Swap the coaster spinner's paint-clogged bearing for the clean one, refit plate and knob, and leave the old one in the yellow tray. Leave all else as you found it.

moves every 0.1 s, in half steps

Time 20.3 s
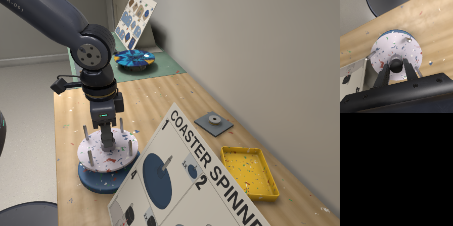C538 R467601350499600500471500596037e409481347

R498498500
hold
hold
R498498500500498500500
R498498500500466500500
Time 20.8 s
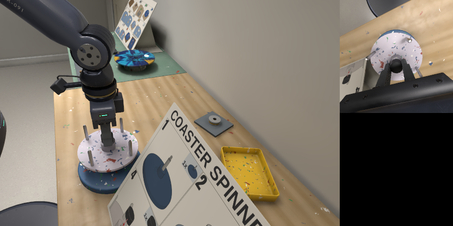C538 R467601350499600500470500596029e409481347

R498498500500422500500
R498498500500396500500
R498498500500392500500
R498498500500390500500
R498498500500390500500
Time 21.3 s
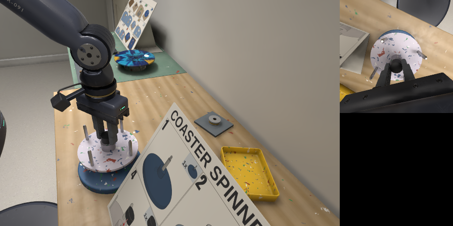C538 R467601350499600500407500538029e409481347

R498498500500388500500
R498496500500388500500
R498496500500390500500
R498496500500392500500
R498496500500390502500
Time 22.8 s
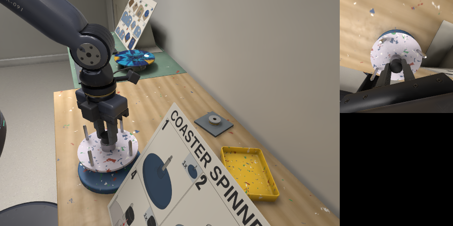C538 R467601350500600500586500448029e409480347

R498494500500390500500
R498494500500390500500
R498494500500390502500
R498494500500390502500
R498494500500390500500
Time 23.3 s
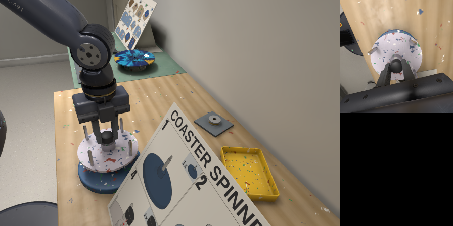C538 R467601350500600500583500555029e409480347

R498494500500390500500
R498494500500392500500
R498494500500424500500
R498494500500466500500
hold
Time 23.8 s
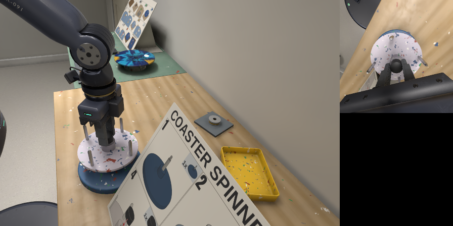C538 R467600350500600500523500597029e409480347

hold
R498498500500500500500
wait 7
R498498500500500500510
R498498500500500500508
hold
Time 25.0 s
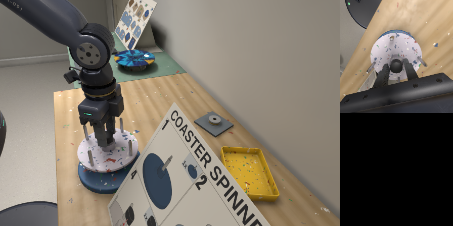C538 R467600350500600500521500598038e409480347

R500500498
R500500498500504500500
R500498498500538500500
R500496500500580500500
R500496500500604500500
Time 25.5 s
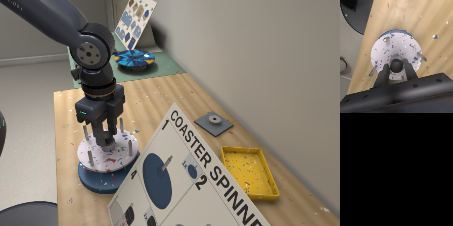C538 R467600350500600500540500592037e409480347

R498498500500610500500
R498498500500610500500
R498498500500610500500
R500500498500610500500
R500500498500610500500
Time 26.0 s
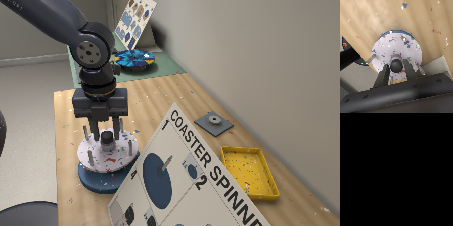C538 R467600350500600500599500513037e409480347

R500500500500610500500
R498500500500610500500
R498500498500610500500
R498498498500610500500
R500498500500612500500
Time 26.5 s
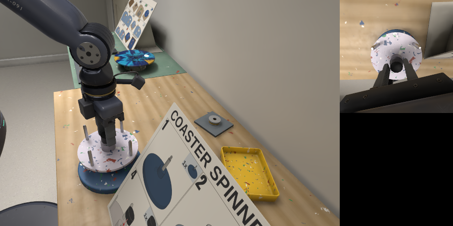C538 R467600350500600500554500416037e409480347

R500500500500610500500
R500500500500610500500
R498500498500610500500
R498500498500610500500
R498500500500610500500
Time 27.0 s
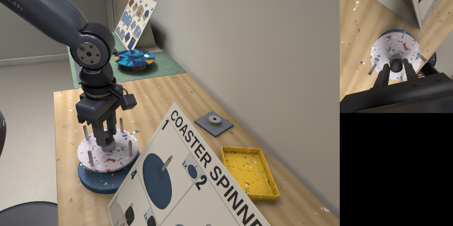C538 R467600350499600500456500410037e409480347

R500500500500610500500
R500500500500608500500
R500500498500610500500
R498498498500610500500
R498498500500610500500
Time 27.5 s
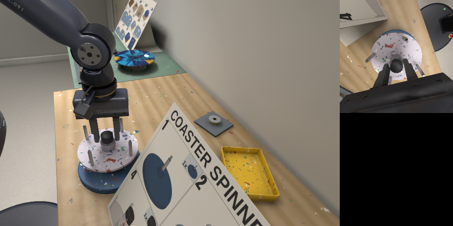C538 R467600350499600500400499490037e409481347

R498500500500612498500
R500500500500610500500
R500500500500610500500
R500500498498610500500
R498500498498606500500
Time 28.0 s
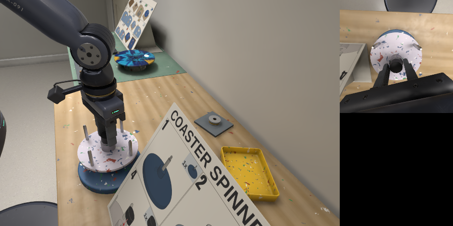C538 R467600350499600500433499574037e409481347

R500498500500574500500
hold
R498500498500506500500
R498500498500500500481
hold
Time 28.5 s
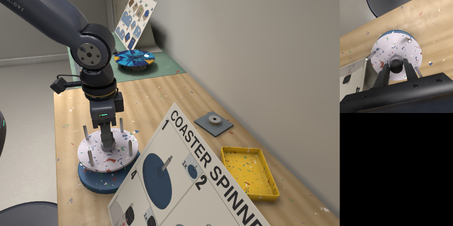C538 R467600350499600500470500595037e409481347

hold
hold
R500500500500498500500
R500498500500464500500
R500498500500420500500
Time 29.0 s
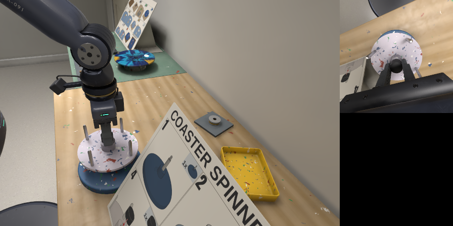C538 R467600350499600500467500594029e409481347

R500498500500396500500
R500498500502390500500
R498498500502388500500
R498498500500390500500
R498498500500390500500
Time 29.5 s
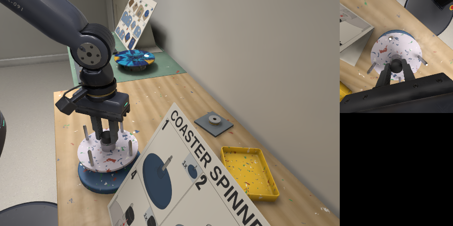C538 R467600350499600499401500515029e409480347

R498498500502390500500
R498498500502390500500
R498498500500390500500
R498496500500390500500
R498496500500390502500
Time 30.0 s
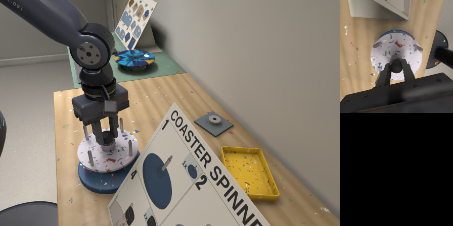C538 R467600350500600500428500430029e409480347

R498496500500390502500
R498496500500392500500
R498496500500392500500
R498496500500388502500
R498496500500390500500
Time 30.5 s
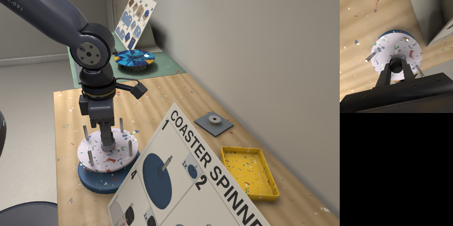C538 R467600350500600500523500403029e409480347

R498496500500392500500
R498496500500392502500
R498496500500388500500
R498496500500388500500
R498494500500390502500
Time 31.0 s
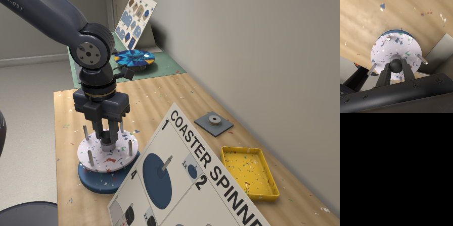C538 R467600350500600500598500480029e409480347

R498494500500392500500
R498494500500390500500
R498494500500390500500
R498494500500390500500
R498494500500390500500
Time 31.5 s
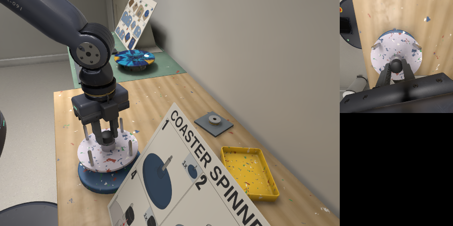C538 R467600350500600500576500565029e409480347

R498494500500392500500
R500494500500426500500
R500494500500470500500
R500494500500494500500
hold
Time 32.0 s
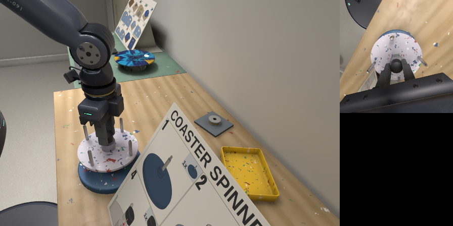C538 R467600350500600500522500598029e409480347

R498498500
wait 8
R498500500500500500510
R498500500500500500508
hold
R500498498
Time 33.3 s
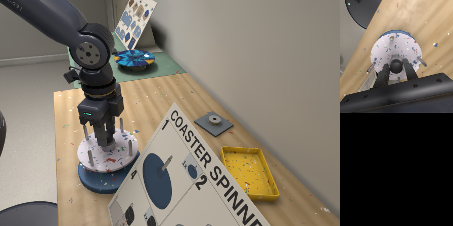C538 R467600350500600500522500598037e409480347

R500498498500520500500
R500496498500564500500
R500496500500598500500
R500496500500610500500
R498498500500608500500
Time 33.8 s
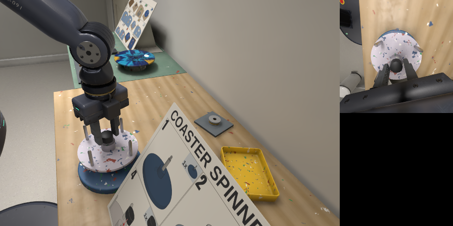C538 R467600350500600500567500574037e408480347

R498500498500608500500
R498500498500610500500
R500500500500612500500
R500498500500610500500
R500500500500608500500
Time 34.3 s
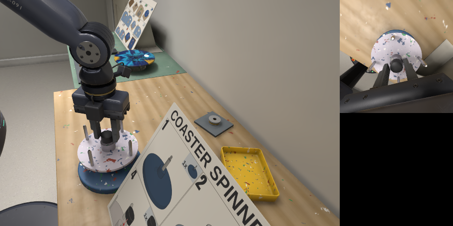C538 R467600350500600500596500471037e408480347

R498500498500610500500
R498500500500612500500
R500498500500610500500
R500500500500610500500
R498500498500610500500
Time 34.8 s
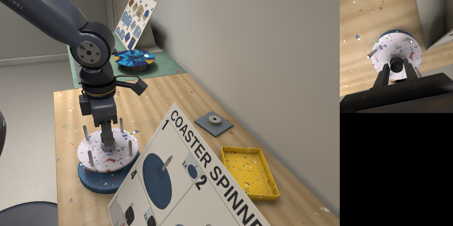C538 R467600350500600500525500403037e409480347

R498500498500610500500
R500498498500610500500
R500500500500610500500
R498500500500612500500
R498500500500610500500
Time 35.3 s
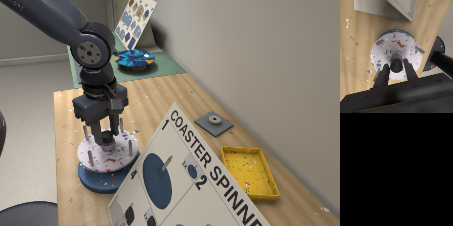C538 R467600350499600500437499422037e409480347

R500500498500610500500
R500500498500610500500
R498500500500608498500
R498498500500610498500
R500498500500610500500
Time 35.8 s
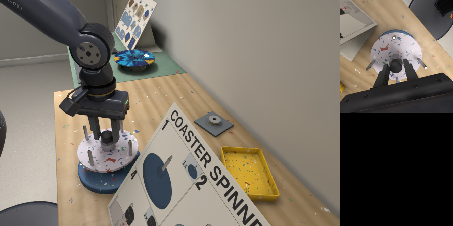C538 R467600350500600500403500523037e409480347

R500500498500612500500
R500500498500610500500
R498500500500610500500
R498500500500588500500
R498500500500544500500
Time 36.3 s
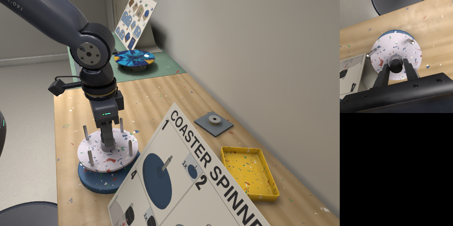C538 R467600350499600500465500594037e409480347

R500498498500512500500
hold
R500500500500500500480
hold
hold
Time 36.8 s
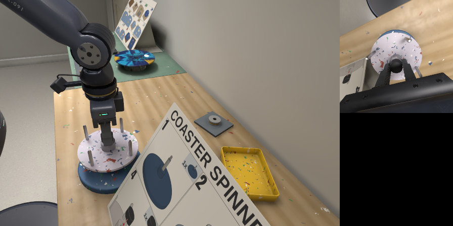C538 R467600350499600500470500595030e409480347

R498498500
hold
hold
R498498500500480500500
R498498500500436500500
R498498500500402500500
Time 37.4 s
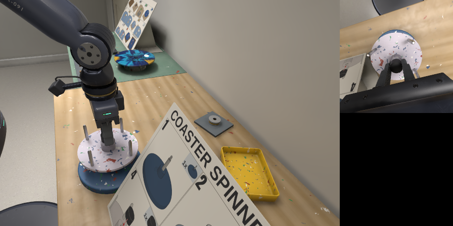C538 R467600350499600500450500587029e409480347

R498498500500392500500
R498498500500390500500
R498498500500390500500
R498498500500388500500
R498496500502390500500
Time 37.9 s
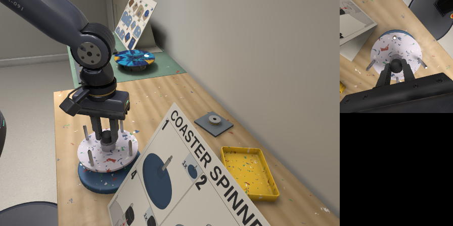C538 R467600350499600500400499503029e409480347

R498496500502392500500
R498496500500390500500
R498496500500388500500
R498496500500390500500
R498496500500390500500
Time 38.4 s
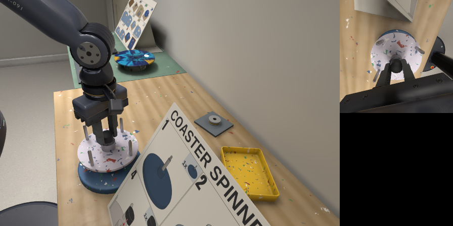C538 R467600350500600500446499416029e409480347

R498496500500390500500
R498496500500390500500
R498496500500390502500
R498496500500390502500
R498496500502390500500
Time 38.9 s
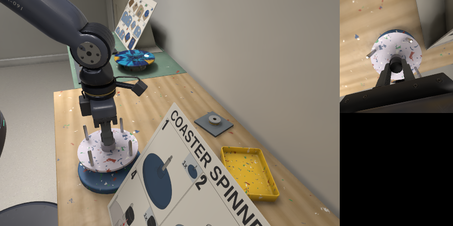C538 R467600350500600500544500410029e409480347

R498494500502390500500
R498494500500390500500
R498494500500390500500
R498494500500390502500
R498494500500390502500
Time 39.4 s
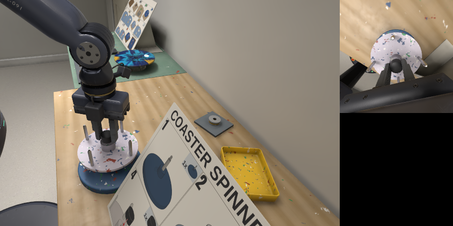C538 R467600350500600500600500491029e409480347

R498494500500390500500
R498494500500390500500
R498498500500390500500
R500498500500390500500
R500498500500392500500
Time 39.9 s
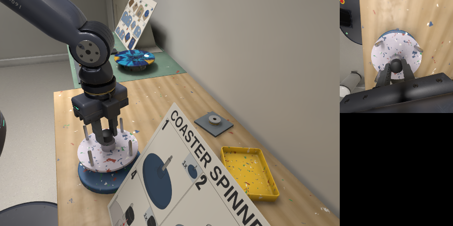C538 R467599350500600500559500581029e408480347

R498498500500410500500
R498500498500452500500
hold
hold
hold
hold
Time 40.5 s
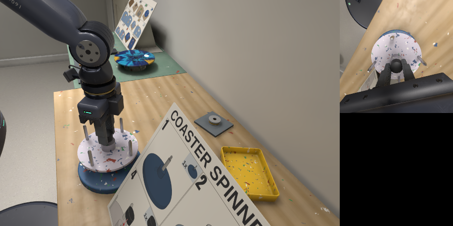C538 R467599350500600500522500598029e408480347

hold
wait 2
R498480498500502500500
R500460502500506500500
R506448515500516500500
R514450536500526500500
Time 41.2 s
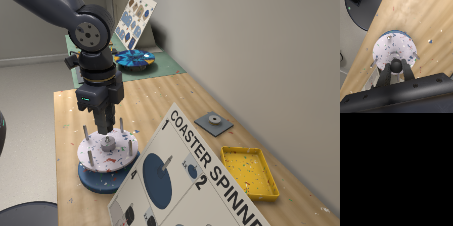C538 R468591353500600500530500595029e404478348

R528472564500532500500
R538498587500534502500
R543516596500534502500
R541526595502534500500
R538542587502536498500
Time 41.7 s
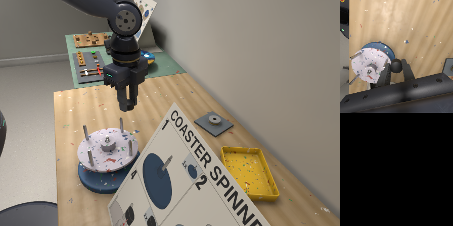C538 R478593376499600499559501581029e412483357

R535558580502536498500
R529572568502534500500
R525582559502534500500
R519592542500534498500
R512592524500532498500
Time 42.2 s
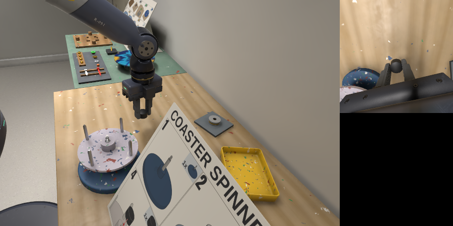C538 R485612391499600499580501560029e427497369

R504572510502524498500
R500550502502514500500
R498532498500506500500
R500524498
hold
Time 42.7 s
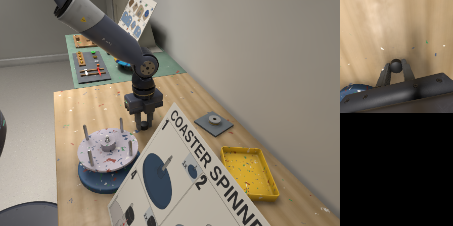C538 R485626393499600500587501550029e433505372

R498502498
hold
hold
R500498498500500500500
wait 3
R498498498500500500513
hold
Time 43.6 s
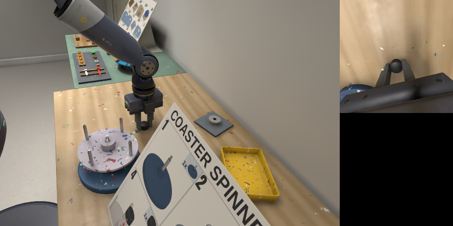C538 R486626393500600500587501550029e433505372

hold
hold
hold
R498480498500506500500
R498452498500516500500
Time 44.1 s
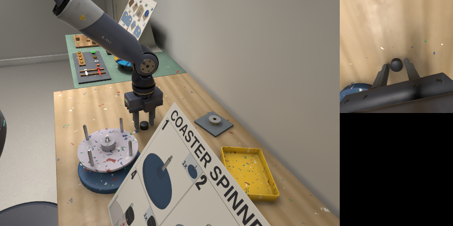C538 R485623393499600499588501547042e432504372

R495424491500526500500
R491408481500532500504
R485406466500536500500
R476414451500536500503
R472424438500534500500
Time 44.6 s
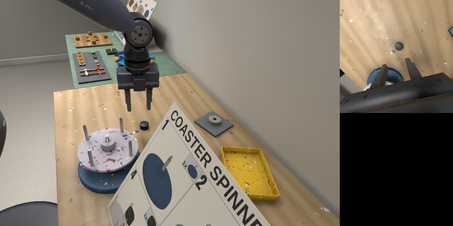C538 R482600384500600500598500518047e420490364

R469432428500536500500
R463450421500536502500
R460468413500536500500
R460484409500534500500
R459492405498534500503
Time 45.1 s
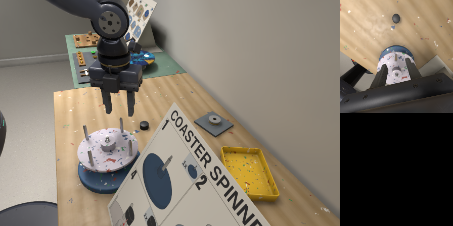C538 R472591362500600500599500485048e407480353

R463496417498530502500
R470498436500522500500
R482498462500514500500
R491498483
hold
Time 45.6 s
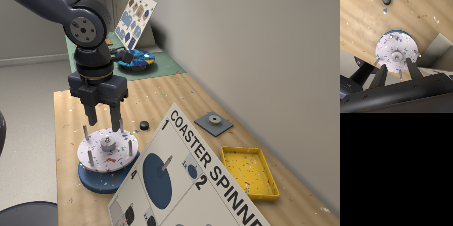C538 R466590350500600500595500470050e402477347

R500500500
hold
hold
R500524500500500500497
R500550500
